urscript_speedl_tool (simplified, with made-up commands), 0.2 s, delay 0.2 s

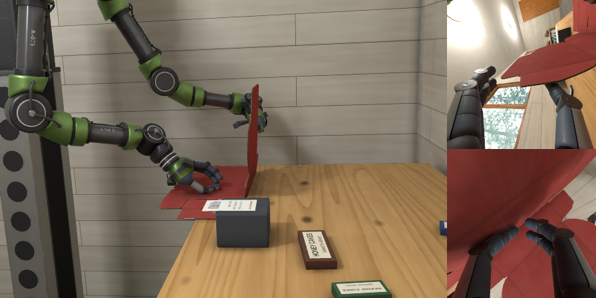R -39 383 1427, 83 44 33, 1 -61 79, 11, tips 0 -14 145, 12 14 146, -12 14 146. L 89 204 1611, -14 -27 -95, 35 89 -30, 82, tips 0 48 152, 12 -51 152, -12 -51 152. Base. Camera 1187, -1 19 98, 100 4 0

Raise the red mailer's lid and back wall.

right: speedl(in_tool([0.000, 0.000, 0.000, 0.00, 0.00, 0.00]), a=5)
right: rq_move(170)
right: set_thumb([0.000, -0.008, 0.001])
right: set_index([0.000, 0.000, 0.000])
right: set_middle([0.000, 0.000, 0.000])
left: speedl(in_tool([0.143, -0.024, 0.013, -0.09, 0.08, -0.05]), a=5)
left: rq_move(166)
left: set_thumb([0.000, -0.034, -0.020])
left: set_index([0.000, 0.040, -0.015])
left: set_middle([0.000, 0.040, -0.015])
set_base([0.000, 0.000, 0.00])
